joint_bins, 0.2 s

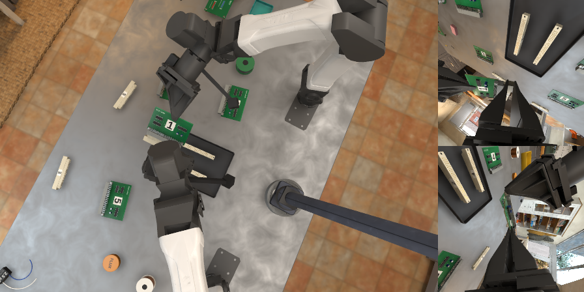R joints 20 -3 129 1 40 48, 338 -39 153, 22 89 -39, -11 42 90, 1. L joints 48 -11 121 33 99 53, 288 38 124, 52 -33 -79, -3 91 -40, 11. Camera 164 73 866, 7 -14 -99, -88 -47 0

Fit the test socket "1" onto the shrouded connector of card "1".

128 128 128 128 127 128 0 129 126 128 130 130 129 5
